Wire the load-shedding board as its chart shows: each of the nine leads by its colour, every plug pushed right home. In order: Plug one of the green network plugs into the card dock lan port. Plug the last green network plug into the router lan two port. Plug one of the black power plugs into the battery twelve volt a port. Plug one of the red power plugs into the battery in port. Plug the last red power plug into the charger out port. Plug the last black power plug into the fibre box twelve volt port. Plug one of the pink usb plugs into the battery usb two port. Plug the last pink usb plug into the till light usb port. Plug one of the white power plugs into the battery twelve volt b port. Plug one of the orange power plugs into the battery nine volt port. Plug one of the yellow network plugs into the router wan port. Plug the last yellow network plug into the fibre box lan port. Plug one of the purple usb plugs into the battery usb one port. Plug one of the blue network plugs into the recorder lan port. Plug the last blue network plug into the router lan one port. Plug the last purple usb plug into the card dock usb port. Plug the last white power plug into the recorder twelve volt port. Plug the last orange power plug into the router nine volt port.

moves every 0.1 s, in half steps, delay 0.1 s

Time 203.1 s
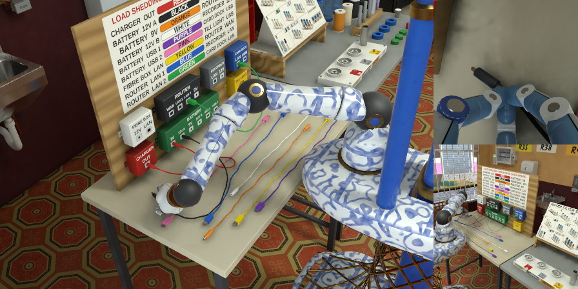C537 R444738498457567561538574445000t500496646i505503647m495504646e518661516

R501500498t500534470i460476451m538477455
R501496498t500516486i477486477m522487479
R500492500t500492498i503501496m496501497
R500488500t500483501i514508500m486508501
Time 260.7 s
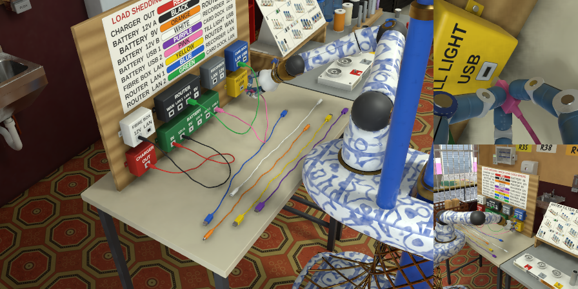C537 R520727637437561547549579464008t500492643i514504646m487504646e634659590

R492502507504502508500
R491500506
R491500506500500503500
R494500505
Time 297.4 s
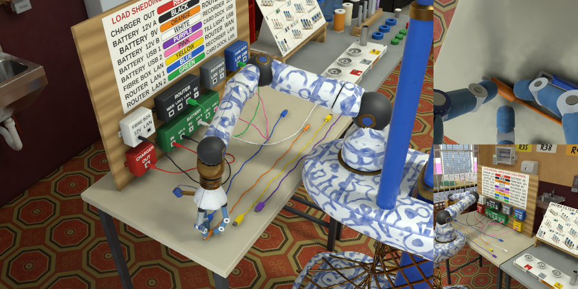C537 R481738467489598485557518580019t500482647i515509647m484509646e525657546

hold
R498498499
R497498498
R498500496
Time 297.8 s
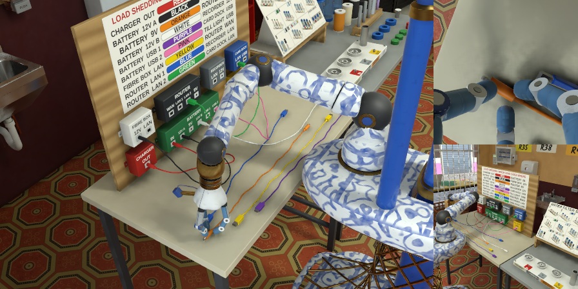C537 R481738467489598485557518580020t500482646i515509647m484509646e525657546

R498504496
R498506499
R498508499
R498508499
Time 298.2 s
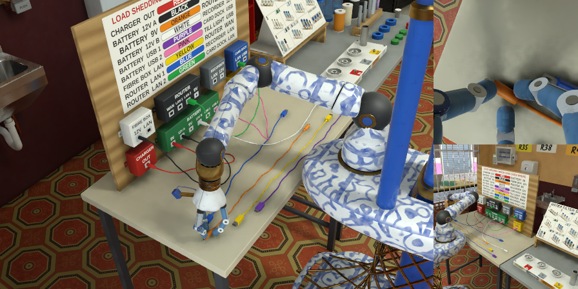C537 R480738466489598485557518580020t500482646i515509647m484509646e524658545

R498508499
R498508499
R500508497t500498502
R500510497
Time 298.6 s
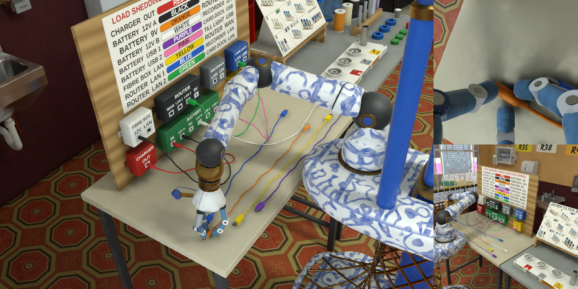C537 R480738466489598485557519580019t500483645i515509647m484509646e524658545

R500508497
hold
Rt500496502
R500508500t500496502
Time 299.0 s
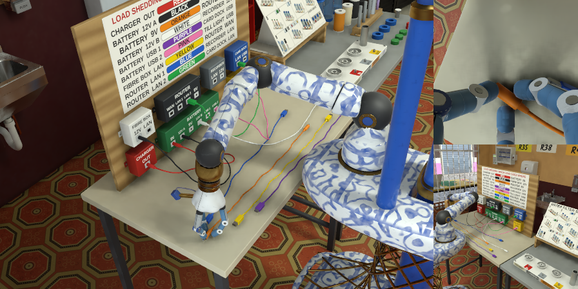C537 R480739465489598485557519580019t500483646i515509647m484509646e524658545

hold
Rt500498502
hold
hold
R501508498t500499500i495498500m504498500
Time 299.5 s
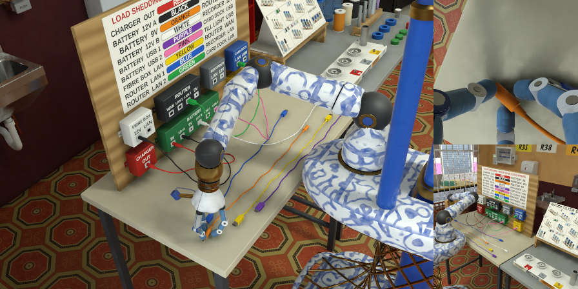C537 R479739465489598485557519580020t500482647i515509647m484509646e524658545

Rt500500499
R501508498498500499500i495497500m504498500
R500506500496500502500i495497499m504498500
R500506500494500505500i497498498m502499499
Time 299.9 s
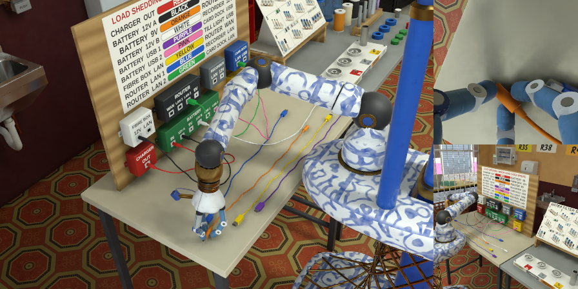C537 R479739465489598484557519580015t500482646i512507647m487507647e524658545

R502504501490500507500t500504499i493496496m506497497
R502502501487500507500m507496496
R502500501487500507500t500505499i493496496m507496496
R502494501t500505498i492495495m508496495
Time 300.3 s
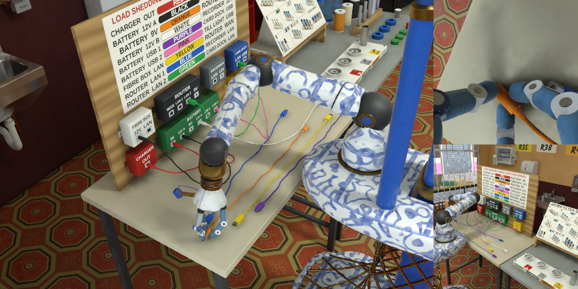C537 R479739465484596477555528578013t500483646i511506647m488507646e526659550

R502486501t500506498i491495495m509495495
R501478498t500505497i489495494m510496494
R501476498m509496496
R500484500i489496495
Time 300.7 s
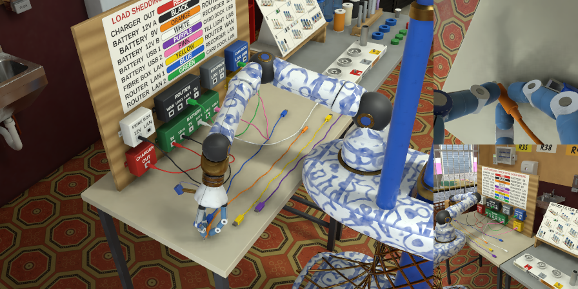C537 R480736465482595474555532577010t500485645i511505646m489505645e527658552

hold
Rt500503499m510497495
hold
R500498503499502502500t500505498i487495493m513496493
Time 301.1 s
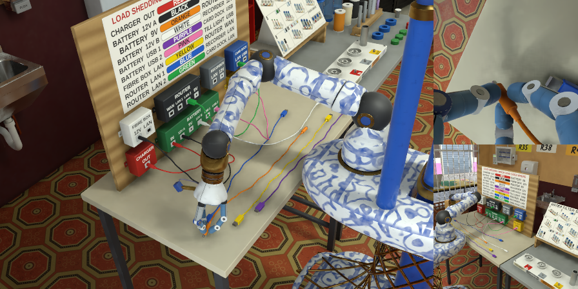C537 R480734465482595474555532577009t500486644i510505646m488505646e527657552

R499488514498506506500t500509496i482493489m518493489
R498478532497514510500t500510495i481492488m519493488
R495466559494526518500i480492487m520492488e544466554
R494456584493536525500t500510495i479492486m521492487e563456566
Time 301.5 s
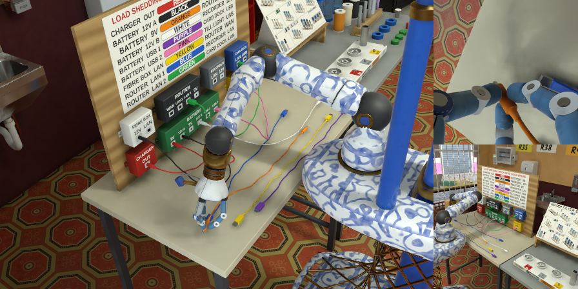C537 R479732468477594474557535574008t500487644i510504646m489505645e530654555

R497458596497542528500t500511494i478491485e569448558
R499468600501546528500i477491485m522491486e566450545
R502474600507546528500t500511494i477491484m523491485e555458530
R506476598512544524500e545466520
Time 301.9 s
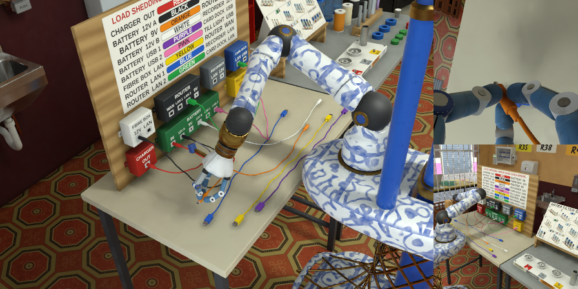C537 R478723489451585482568550553007t500488644i510505646m489505645e545643568

R509478600516544522500m523492485e537468511
R512482600518542519500e528470503
R512488603522542517500e518474496
R512492603523542515500e507480490
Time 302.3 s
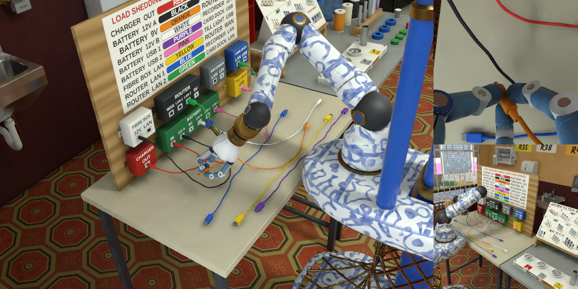C537 R479718511435575509573559535007t500488644i509505645m489505645e554636572

R510498606526542515500e495488486
R506504608530542513500e484498485
R500514606531540512500i476492484m524492485e469514484
R493522605533538510500e459526484
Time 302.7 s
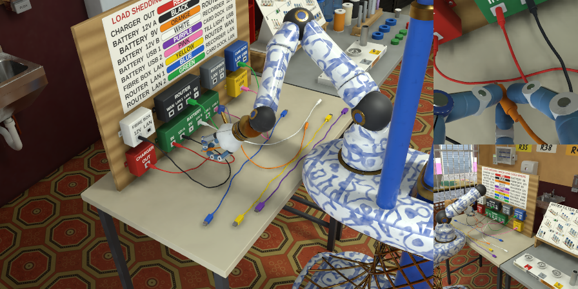C537 R481717536434563542575562524007t500488644i509505645m489505645e555634570

R487532603534536508500e450542487
R481538597532532507500
R477538583528526506500
R474532563520520503500
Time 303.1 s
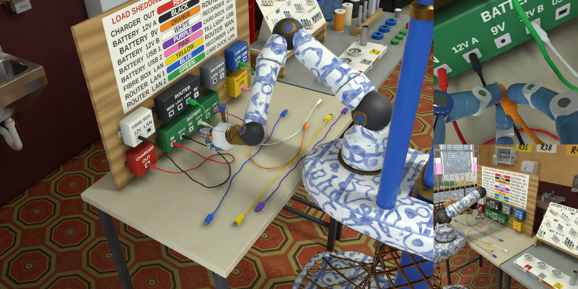C537 R479722559444545570575563519007t500488644i509505645m489505645e546641568

R481518538512512501500t500513493i478488484m522488485
R487508520
R492502507503502500500
hold
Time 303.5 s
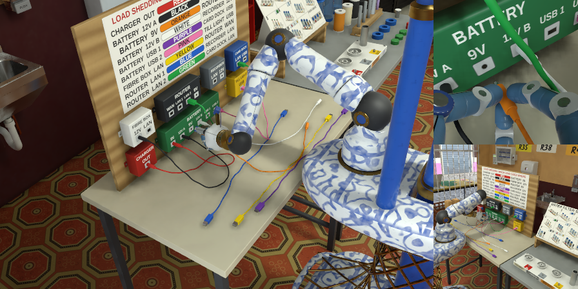C537 R475726569451537579575563517007t500488644i509504645m489504645e541648567

hold
hold
hold
hold
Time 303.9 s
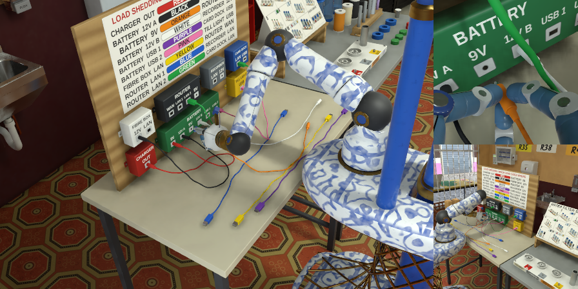C537 R474726569451537579576563518007t500488644i510504645m489504645e541648567

hold
hold
hold
R499500502
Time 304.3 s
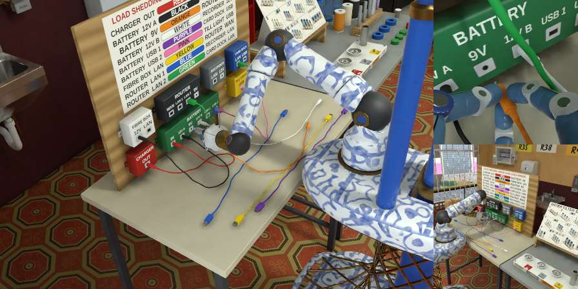C537 R474726569451537579576563518007t500488644i510504645m489504645e541648567

R492500507504496505500
R486500512507494508500
R482500514508494509500
R482498514507494510500
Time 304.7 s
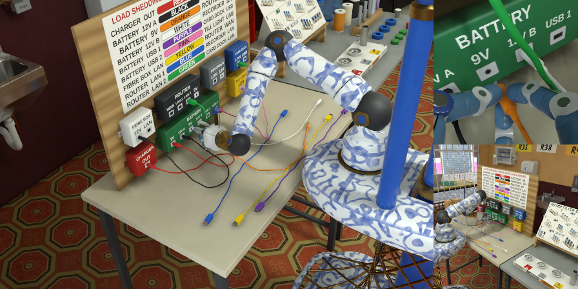C537 R473726570448533579573565521007t500488644i510504645m489504645e541649567

R487502510
R491504508
R492504507
R494502505
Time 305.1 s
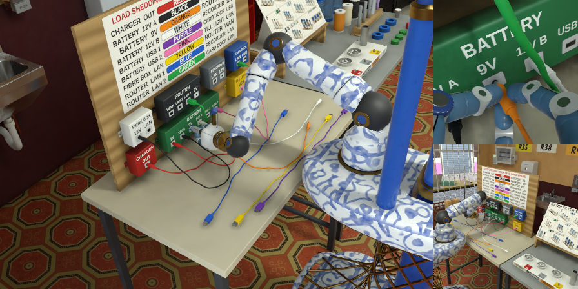C537 R469726573445528578570567525007t500488644i510504645m489504645e540650567

hold
R496500505
hold
hold
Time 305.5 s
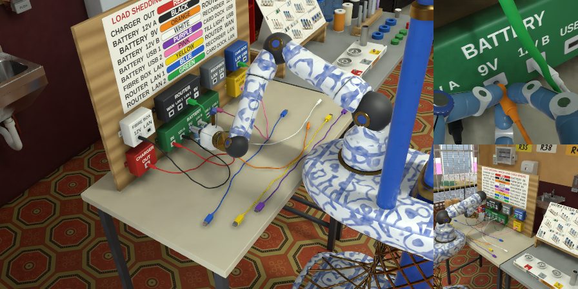C537 R469726573445528578570567525007t500488644i509505645m489504645e540650567

R495500504502500501500
R494500505502498501500
R492500507502496501500
R491498508502496504500
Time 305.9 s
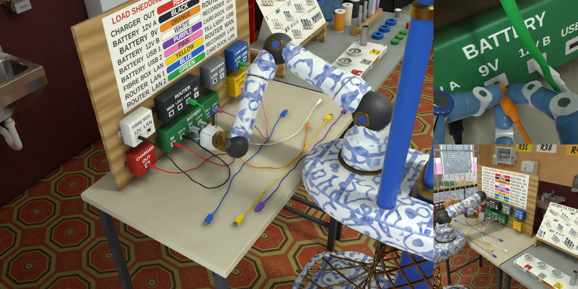C537 R468726573444527578569567526006t500489643i509505645m489504645e540651567

R491498508502498504500
R488500509502498504500
R487498510
R486498512502498501500
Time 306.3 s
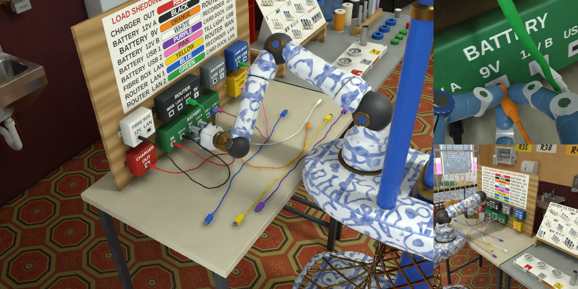C537 R468726573442525577567569528006t500489643i509505645m489505645e540651567

hold
hold
hold
hold
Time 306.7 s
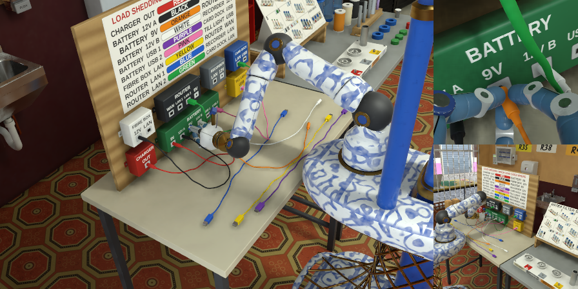C537 R467726574441525577566569529005t500491642i509506645m489505645e540651567

R490498510
R489498511
R486498512
R486498512
R485498513
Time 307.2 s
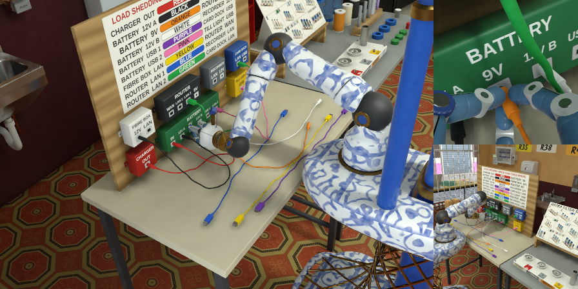C537 R467726574441525577567569529005t500491642i509506645m489505645e540651567

hold
hold
hold
R499502502500500500500
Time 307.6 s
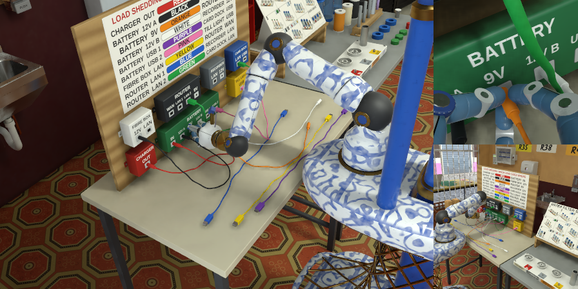C537 R466725574441525577567569529005t500491642i509506645m489505645e540651567

hold
hold
hold
R500500500
hold
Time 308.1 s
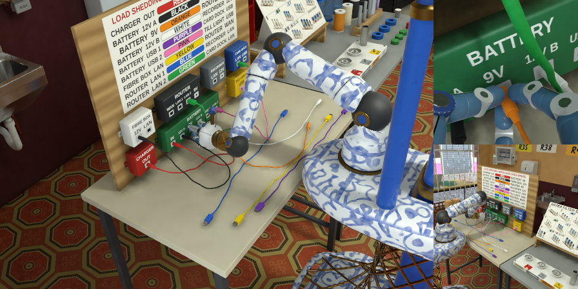C537 R467725574441525577567569529006t500490643i509505645m489504645e540651567

hold
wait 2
R495500504t500508496i481489487m519491488
R491500508t500500499i493496495m508498495
R490500510t500491503i506503500m496504500
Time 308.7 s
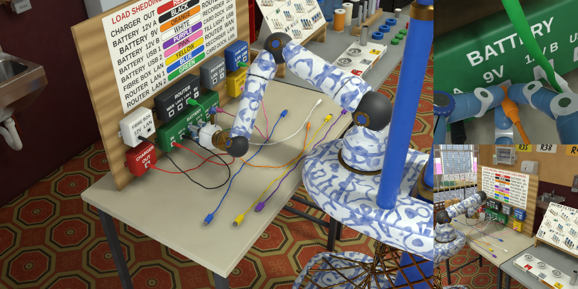C537 R467725574441525577567569529006t500490643i509505645m489504645e540650567

Rt500488504i509505502m492506502
Rt500487504i510506501m491507502
Rt500485506i508505502m493505502
Rt500483506i504502500m497502500
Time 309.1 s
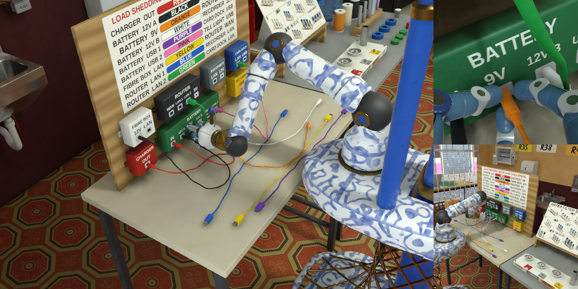C537 R466725575441525577567569529017t500488642i516509646m483509646e540651567

R494498505t500482507
R494498505t500480507i501500500m501499500
R495498504t500478508
R495498504t500477508
R495498504t500476508i500501501
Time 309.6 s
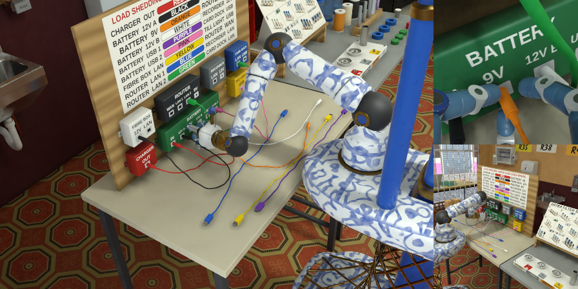C537 R466726574441525577567568529024t500485643i520511646m481511646e540651567

R495496504t500475508
R495496504t500475507
R495496504t500475507
R495498504t500475506
